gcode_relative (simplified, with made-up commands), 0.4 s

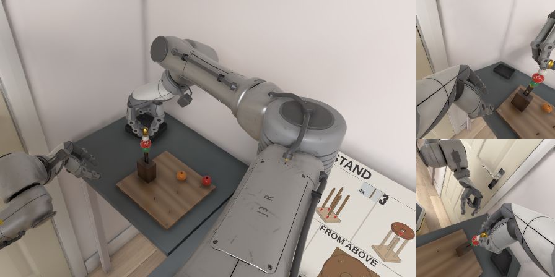R 678 50 189, 1 0 -100, -22 98 0, 7, tips 17 40 134, 26 64 135, 7 62 134, -11 47 60. L 585 151 90, 46 -48 -75, -72 -70 0, 15, tips 15 -29 135, 17 -72 135, 7 -47 80, -11 -44 71. Base. Camera 128 -263 737, 72 20 -67, 35 -93 10

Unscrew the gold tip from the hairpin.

T1 G91 G1 X-0.7 Y2.0 Z10.6 A0.2 B0.2 C16.2 S0.0
T2 G91 G1 X0.1 Y1.5 Z-0.3
